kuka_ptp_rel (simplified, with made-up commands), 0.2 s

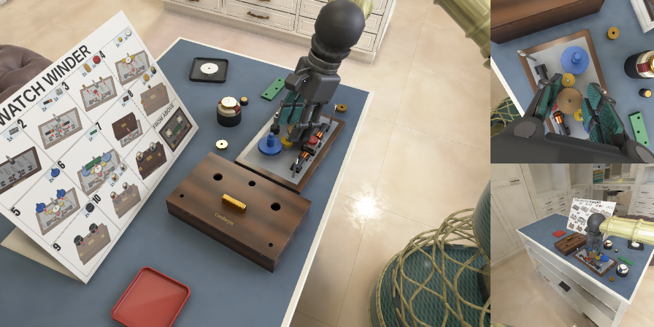R joints 123 44 74 117 104 76 45, 668 -99 69, 23 12 -96, 42 -91 -1, 46. Torso joints 406. Base. Camera 768 517 653, 0 -65 -76, -100 -4 3

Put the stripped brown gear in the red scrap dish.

PTP_REL {A1 0.93, A2 -1.10, A3 1.33, A4 -2.00, A5 1.85, A6 1.64, A7 -0.74}
GRIP(32.2)
